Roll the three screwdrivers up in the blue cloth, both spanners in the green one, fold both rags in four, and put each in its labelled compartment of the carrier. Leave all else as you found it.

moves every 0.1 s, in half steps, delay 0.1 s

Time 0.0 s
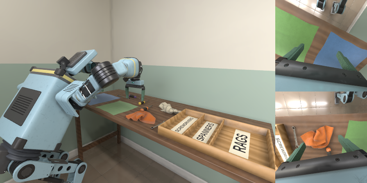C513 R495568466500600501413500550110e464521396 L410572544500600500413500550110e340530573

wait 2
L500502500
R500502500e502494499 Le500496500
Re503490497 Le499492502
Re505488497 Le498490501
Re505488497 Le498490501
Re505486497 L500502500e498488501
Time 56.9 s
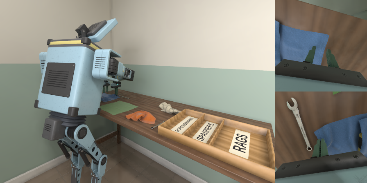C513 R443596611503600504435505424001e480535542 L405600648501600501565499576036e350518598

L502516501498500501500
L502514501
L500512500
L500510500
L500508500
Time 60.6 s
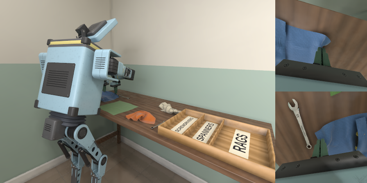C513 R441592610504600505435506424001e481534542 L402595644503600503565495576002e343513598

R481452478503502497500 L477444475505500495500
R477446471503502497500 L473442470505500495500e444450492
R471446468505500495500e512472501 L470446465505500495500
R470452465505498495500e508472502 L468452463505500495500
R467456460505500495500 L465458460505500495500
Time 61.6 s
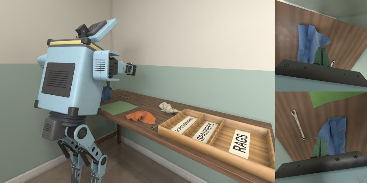C513 R425569590513598515436520426001e484523543 L384570624514598515564479574002e307495589

R454496447508500492500e475462510 L455494449508500492500e430510461
R455504449508500492500e469470508 L457502450508500492500
R456524447506500493500e464484511 L456522447508500494500e434542460
R457524451508500492500e458480512 L457524451510500492500e433552456
R462532455508500492500e456496509 L460532454508500492500
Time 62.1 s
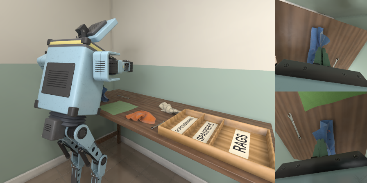C513 R412569576520595524438531428000e476517546 L372570609520595524562469572002e288501579

R470526465508500494500e465506507 L472524466508500494500
R486516484e481506503 L488514484503500497500
R499506498 L497506497
hold
hold
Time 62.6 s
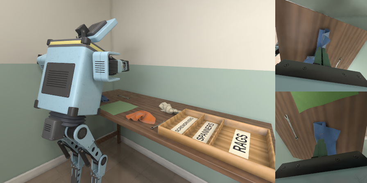C513 R406574569525592529439538430000e469517548 L366575602525593528560462570002e278508571

hold
hold
hold
hold
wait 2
R497508489495500505510 L492514490503500497500
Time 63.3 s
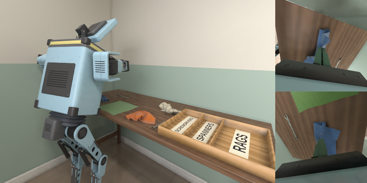C513 R406574569525593529439538430000e469517548 L366575602525593528560463570002e278508571

R493518478490500508513 L483528479505500495500e476532473
R492520475489500510500 L479534476507500496500
R493518478489500510507 L480534480507500496500
R495518480487500511500 L486534484505500495500
R494518482487500511505 L488534484505500495500
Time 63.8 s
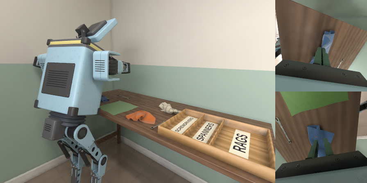C513 R405579564517596520437526427020e471521547 L361583598528590533559457568002e273514565

R494516484489500510500 L489536487
R491516485489500510505 L489538487502500499500
R491518485489500510500 L490540489
R493518486490500508505 L490542489
R495518488490500508500 L492540492501500498500
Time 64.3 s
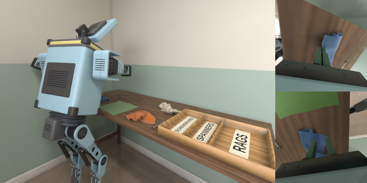C513 R403583559508599509435512425035e475527545 L359594594530589535558454567002e271517562

R496514491489500510505 L493534494e497516495
R496510493489500510500 L495526495
R497508495492500508500 L497518495
R499504498495500505500
hold
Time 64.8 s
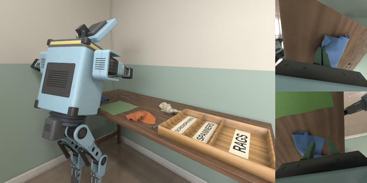C513 R402587557500600500435501424040e477532544 L357601593531588535558453567002e271520562

L500500500
hold
R499504504
R488522513
R477542525500500500497
R476548529
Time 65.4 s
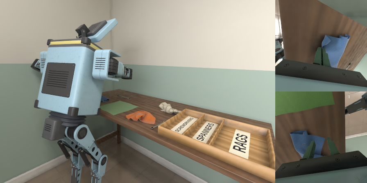C513 R400590559500600500435500424040e476533544 L357601593530588535558453567002e271520562

R479544525
R483536516 L500500500
R491532510
R494526507
R498524501
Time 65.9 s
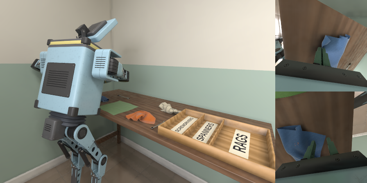C513 R396601565500600500435500424037e469539544 L357601593531588535558453567002e271520562

R500520500
R502518501
R500512500e500500500
R500508500e500496500
R500504500500500500497
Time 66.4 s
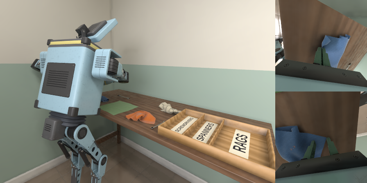C513 R396605565500600500435500424037e469541543 L357601593531588535558453567002e271520562

R501504498500500500496
hold
R500504500500500500497
hold
R500504500498500499494
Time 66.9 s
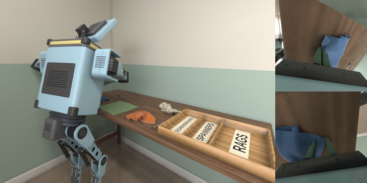C513 R395605565500600501435501424030e469540543 L357601593531588535558453567002e271520562

R502504501
R502504501499500502493
R504504501
R504504501500500500494
R503504503
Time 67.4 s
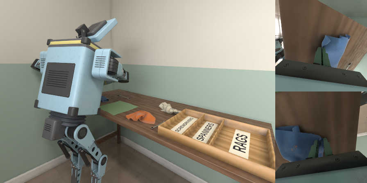C513 R396605565500600500435500424012e469541543 L357601593531588535558453567002e271520562

R501504502500500500496
R503504503
hold
R502504501498500499495
R502504501
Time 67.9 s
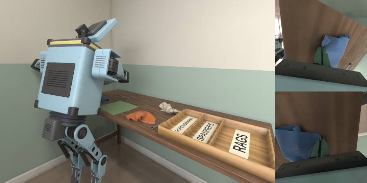C513 R396605566500600500434500424002e469540543 L357601593531588535558453567002e271520562

R502504501
hold
hold
hold
hold
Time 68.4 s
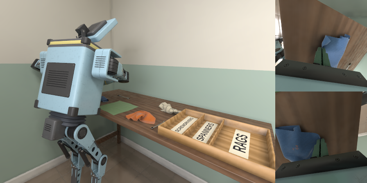C513 R396605566500600500434500424002e469540543 L357601593531588535558453567002e271520562

hold
R503490497505500497500
R503478495508500494500
R504476491508500492500
R505482489508500492500
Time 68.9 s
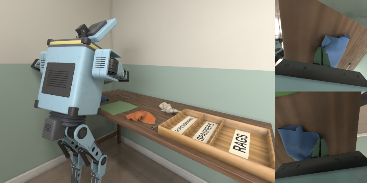C513 R397602565503600504434505425002e469539544 L357601593531588535558453567002e271520562

R508492484508500492500
R511498480508500492500
R517502475508500492500
R522502473508500492500
R522502471508500494500
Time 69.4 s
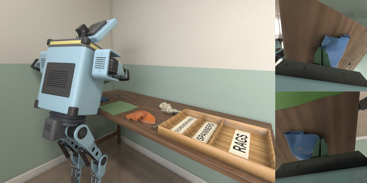C513 R400601560510599512435516426002e470536544 L357601593531588535558453567002e271520562

R520502472508500494500
R516504479508500492500
R509502488508500492500
R504500493
hold
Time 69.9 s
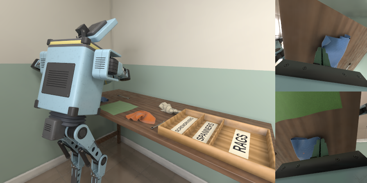C513 R404601554517597520437526427002e471536544 L357601593531588535558453567002e271520562

hold
hold
hold
R500500500500500500510 L498500499499500502510
R499500498500500500518 L498500499498500501518
R497498497 L498498499498500501500
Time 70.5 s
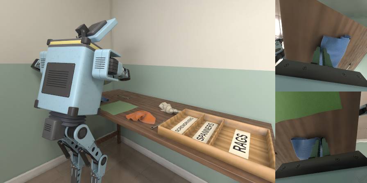C513 R404601554517597520437526427016e471536544 L357601593530589535558454567017e271520562

R497494497500500500510 L499494498495500503510
R495482497499500504500 L497482495488502507500
R493468496497498510510e514482502 L495468495480502511510
R492460498495498513500 L496460493478502513500
R493458502495498513514 L500460494478502513513
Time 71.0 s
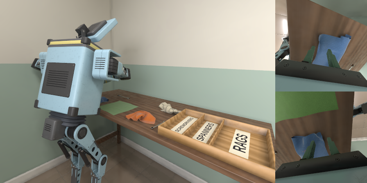C513 R403596553512598519436522426040e472534545 L356596591525594524561465571040e272518563

R495466517495500511500 L512468503479502509500
R498478539495500511516 L527478515481502508514
R504486565495500511500 L548484531483500508500
R507488583493500511517 L564486541483500508514
R510488589495500511500 L567490544483500508500e586476574
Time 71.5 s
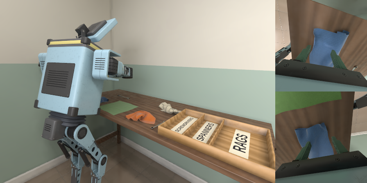C513 R402589563501599513435511425076e477531544 L364589595517598507564484575074e280515573

R509490585495498511516 L563492543483500508514e585480564
R508494566495498511500 L551492536485502509500
R504494547495500511500 L535496524486502507500
R502500523 L516500510
hold
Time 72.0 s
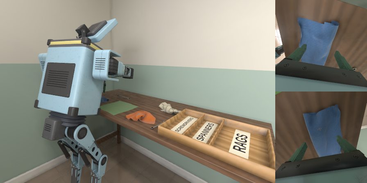C513 R405587581491599507435500424100e479532544 L378587605509599492566500575095e300511588

L500500500500500500500
L500500500
hold
R500504500 L500504500
R501518502 L502520501
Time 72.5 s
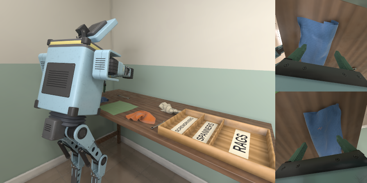C513 R404587582491599508435500424100e479532544 L378587605509599492566500575095e301511589

R501536502 L504536501
R501544504 L504542501
R501542504e497514497 L504540501
R503538503 L504538501
R503534503 L504536501500500500497
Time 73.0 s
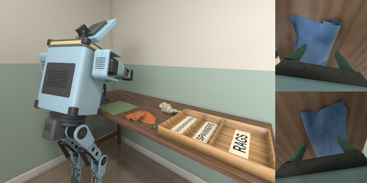C513 R405596583491599508435500424100e478536543 L379596605509599492566500575095e303515590

R501530502 L504530501500500500497
R501524502 L502524501
R501516502 L502516501
R500510500 L502510501
hold
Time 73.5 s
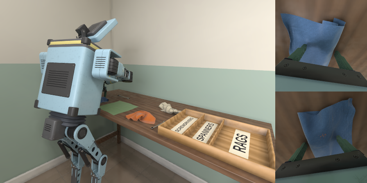C513 R405603583491599508435500424100e477539542 L380603605509599492566500575092e306518591

R500502500
R499502502500500500495 L500500500500500500495
hold
R500500500500500500495 L500500500500500500495
hold
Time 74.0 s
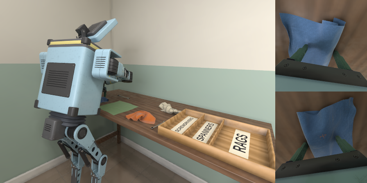C513 R405604583491599508435500424091e477540542 L380603605509599492566500575082e306519591

R500498500500500500495 L500500500500500500495
hold
R500500500500500500495 L500500500500500500497
Le502492501
R500500500500500500497
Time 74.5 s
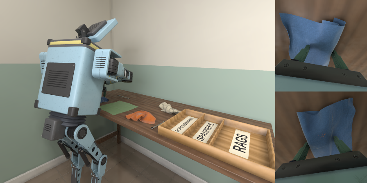C513 R405603583491599508435500424081e477540542 L380603605509599492566500575074e306519591

R500500500
hold
hold
hold
hold
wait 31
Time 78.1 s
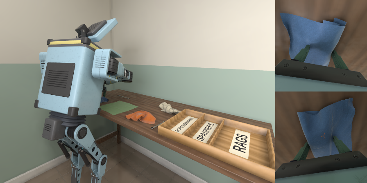C513 R405603583491599508435500424078e477539542 L380603605509599492566500575074e306518591

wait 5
R500500500500500500495 L500500500500500500495
hold
R500500500500500500495 L498500499500500500495
R500500500500500500495
L500500500500500500495
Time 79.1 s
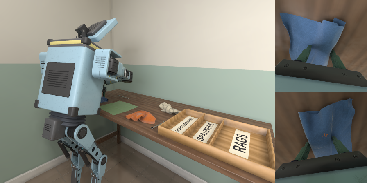C513 R405603583491599508435500424068e477539542 L380603605509599492566500575064e306518591

R500500500500500500495
L500500500500500500497
R500500500500500500495
hold
R500502500500500500495
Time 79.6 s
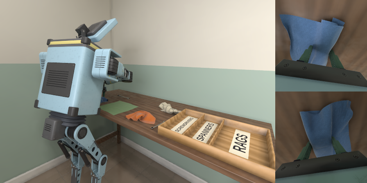C513 R405603583491599508435500424064e477539542 L380603605509599492566500575056e306518591

L500500500500500500495
hold
L500502500500500500495
hold
L500500500500500500495
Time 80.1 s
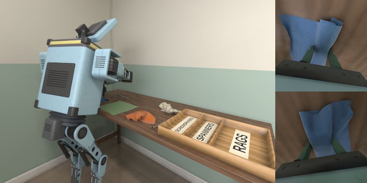C513 R405603583491599508435500424064e477539542 L380603606510599492566500575046e306518591

hold
R500500500 L499502498499500502495
hold
L500502500500500500500
L500502500500500500495
hold
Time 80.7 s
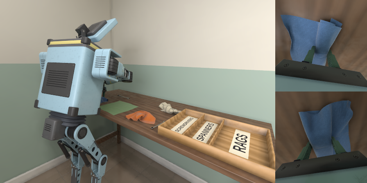C513 R405603583491599508435500424063e477539542 L380603606510599493565499576038e306518591

L500502500500500500505
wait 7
R500490500 L500490500
R502478501 L500480500
R502472501 L502474501500500500505
R500472500500500500495 L502472501500500500505
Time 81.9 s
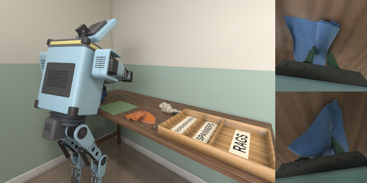C513 R405601583491599508435500424060e477538542 L380601606510599493565499576035e305517591

R499468502 L501468502
R501466502 L499468502498502499505
R501468502500500500495 L502468501
R504466501 L502466501499502502500
R506462500 L506460500499504502500
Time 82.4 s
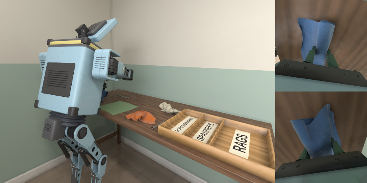C513 R406593584491599508434500425056e478535543 L380593606510599492565499576035e304514590

R511458497501502498500 L513456499499506502500e509476504
R519452492501508498495e520470501 L523452498499510502500e517474506
R524450488500510500500e528468497 L530450495498514501500e523476508
R527448484500512500500 L538448496498516499500
R530454481500514500500 L541454492500516500500
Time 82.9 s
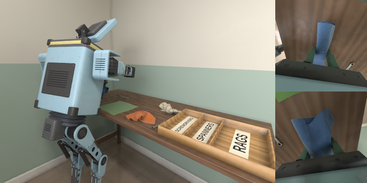C513 R409581582491599508430500428056e483528543 L385580606509599492569500572035e307508591

R532462479501514498500 L544462491499518502500
R532470479501514498500 L544472491499518502500
R532480479501514498500 L546482491498518499500
R534486480501516498500 L548486492498520499500
R538490475500520500500 L554490489499522502500e555492512
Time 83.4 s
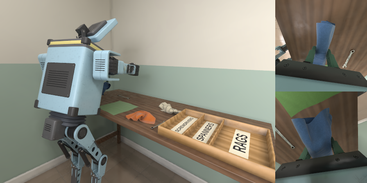C513 R417571576492599510421500439056e492524540 L397571603508599491579500562035e317504595

R541490471500522500500 L561490487500526500500e565488511
R544490468501526498500 L568492485500530500500
R544490468501528498505 L571492483500530500500
R546492467499528498500e542490474 L573494482499532502500
R548492467499530498500 L577492481499534502500
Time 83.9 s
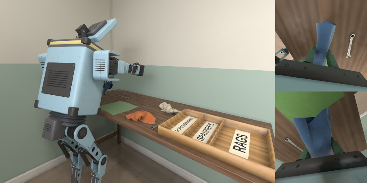C513 R428569569494599511409500459056e502523534 L414568599506599489591499542035e335503598

R548492467501532498500 L580492480500534500500
R548494467500532500500 L580494478500534500500e585500489
R547496469501530498500 L578496477499534502500e587498483
R545494470499530498500 L576496477499534502500e584500479
R542494474499528498500 L572498478500532500500
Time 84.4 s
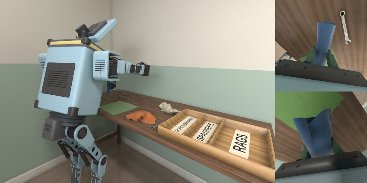C513 R441567560498599512401499486056e513522525 L436566593502599487599500514035e358504596

R539496477501526498500 L565498480502530501500
R535498478501524498500 L559498480502526501500
R532496481499524498500 L554496483500524500500
R527498484499520498500 L545498485499522502500
R522498487501516498500 L536500489501518502500
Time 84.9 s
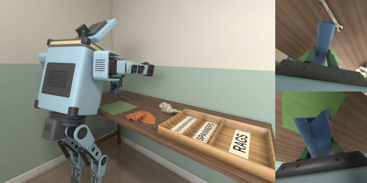C513 R451566554501599512401500511055e520522517 L454565587499599487600499490035e378506589

R517498490500510500500 L524500494502514501500
R510498494498506499500 L513500497502510501500
R505500497499502498505 L504500501
hold
R500500500500500500505 L497500503
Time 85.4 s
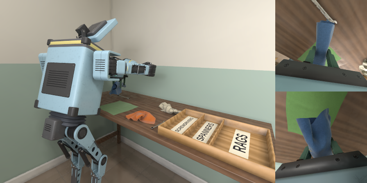C513 R454565552502599512402500520053e523521514 L461565585498599488598500481035e385507585

hold
R500500500499500498505
hold
R500500500501498498505
hold
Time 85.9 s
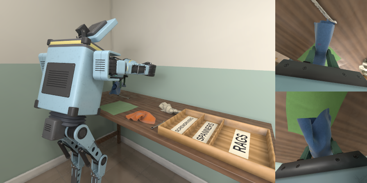C513 R454565552502599512402500520051e523521514 L461565585498599488598500481035e385507585

R501500498
hold
hold
hold
hold
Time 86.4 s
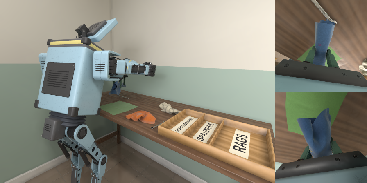C513 R454565552502599512402500520051e523521514 L461565585498599488598500481035e385507585

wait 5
B500499499
B500497498
B500495497
B499494497
B499493496
R501500498498500499505 B499492495
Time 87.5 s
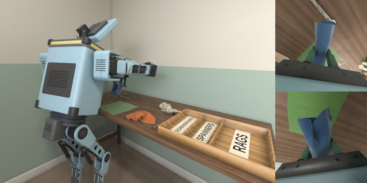C513 R456565551502599512402500520050e525521512 L463565584498599488598500480035e387507584

B499491495
B499490494
R500498500501500498505 B499490494
B499490494
B499490495
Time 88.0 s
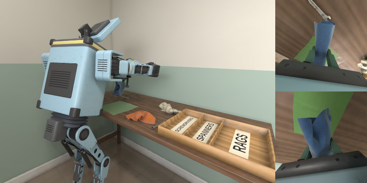C513 R462565547502599512403499523050e530522507 L470565579498599488598500478035e394507582

B499491495
R502500499 B499492495
B499492495
B499493496
B500495497
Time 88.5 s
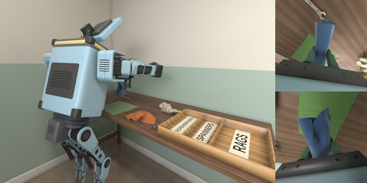C513 R468565543503599512403500524049e535522502 L476565575497599488597500476035e400507579

B500497498
R499500502499500498505
B500499500
B500498499
B499497498
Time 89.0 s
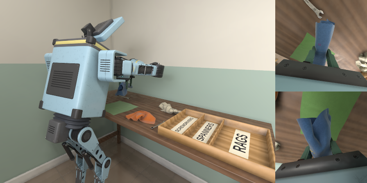C513 R470565542503599512403500525049e536522500 L478565574498599488597500476035e402507578

B499496497
B499494497
B499492496
B499491495
B500491494
